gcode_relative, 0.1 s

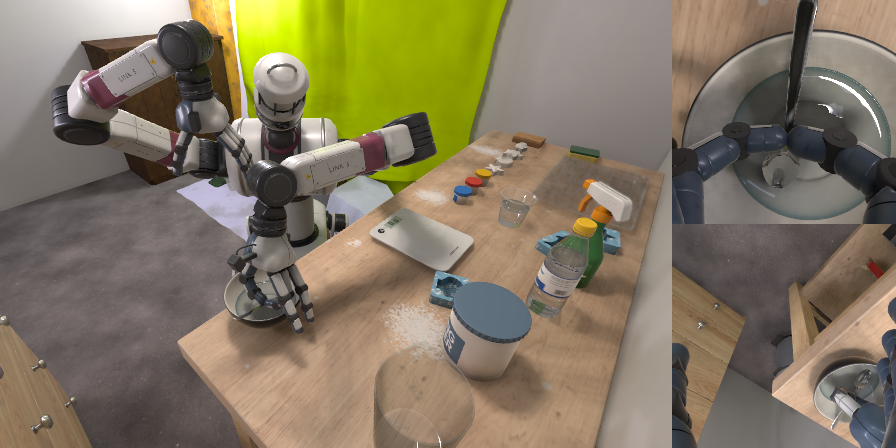R 511 -121 221, 0 0 -100, 0 100 0, 126, tips 0 -75 145, 23 74 147, 0 74 147, -23 74 147. L 741 -3 49, 32 -10 -94, -55 -83 -10, 0, tips 0 11 128, 23 -91 139, 0 -6 130, -23 -82 143. Camera 1181 98 554, -81 5 -59, 5 100 1

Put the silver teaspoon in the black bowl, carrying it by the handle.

T2 G91 G1 X0.0 Y0.0 Z0.0 A0.0 B0.0 C0.0 S0.1
T2 M100 (thumb) 0.0 2.3 0.6
T2 M100 (middle) 0.0 -2.5 0.5
